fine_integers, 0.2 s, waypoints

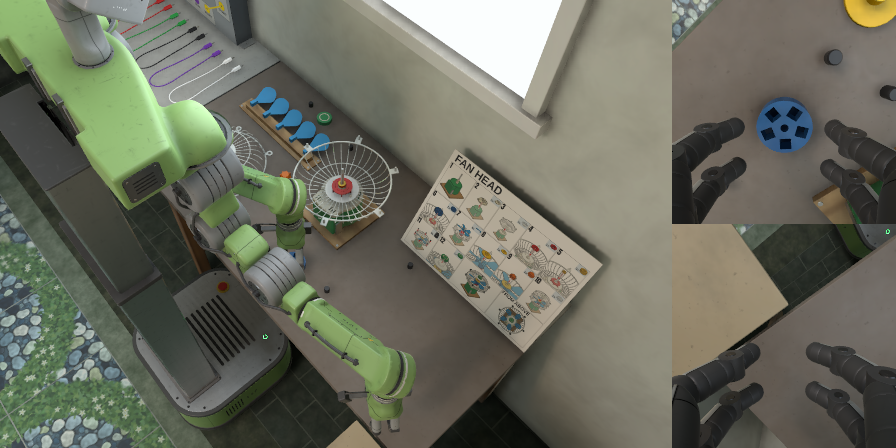R 121 -669 99, 0 1 -100, 56 83 1, 36, tips 19 -26 147, 18 26 146, -18 26 147, -18 -26 147. L 232 -237 65, 0 0 -100, 64 77 0, 64, tips 19 40 147, 18 -40 146, -18 -40 147, -18 40 147. Base. Camera -165 -854 1350, 35 40 -84, 75 -66 0
12144,-66898,9857,9228,30027,98,3583,1884,-2619,14700,1842,2564,14627,-1842,2586,14671,-1842,-2595,14663,23189,-23695,6456,10647,29527,-24,6355,1869,3984,14685,1842,-3971,14642,-1842,-4000,14655,-1842,3985,14652,0,0,0

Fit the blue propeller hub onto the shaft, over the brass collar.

12142,-66911,9847,9231,30033,82,3590,1880,-2602,14696,1842,2552,14631,-1842,2616,14694,-1842,-2537,14672,23237,-23659,5602,10647,29526,-22,6370,1870,3963,14684,1842,-4027,14634,-1842,-3953,14639,-1842,4037,14648,-6,-4,2
